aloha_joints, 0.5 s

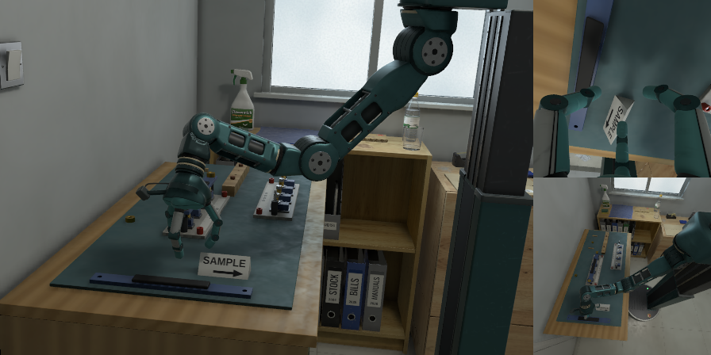R joints -21 38 73 30 -90 127, 556 227 929, 0 -7 -100, -18 -98 7, 70, tips 0 -43 152, 37 22 152, -38 22 153. Torso joints 714. Base. Camera 278 1351 1409, 10 -96 -27, -99 -12 5
[-0.359, 0.667, 1.277, 0.526, -1.578, 2.209, 0.47, 0.000, -0.043, 0.152, 0.037, 0.022, 0.152, -0.038, 0.022, 0.153, 0.714, 0.000, 0.000, 0.000]

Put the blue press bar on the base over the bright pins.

[-0.434, 0.837, 0.834, 0.574, -1.403, 1.986, 0.48, 0.000, -0.044, 0.152, 0.037, 0.021, 0.152, -0.037, 0.021, 0.152, 0.714, 0.000, 0.000, 0.000]
